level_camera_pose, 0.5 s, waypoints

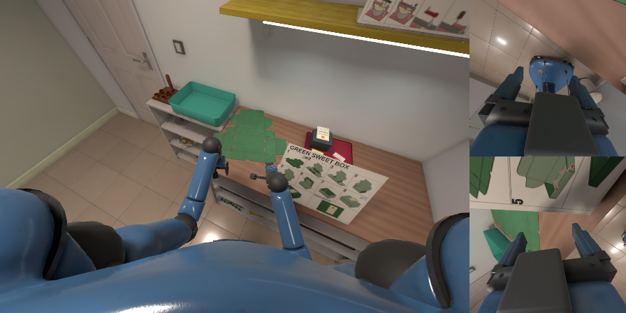R 178 726 376, 7 80 60, 10 59 -80, 94. L -92 726 384, 0 100 0, 100 0 -6, 94. Base. Camera 1714, 0 83 55, 100 0 0
R544682344507580560510559420094 L477681346500600500600500494094 B500500500

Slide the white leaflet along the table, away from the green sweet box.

R548680354523576561479565427094
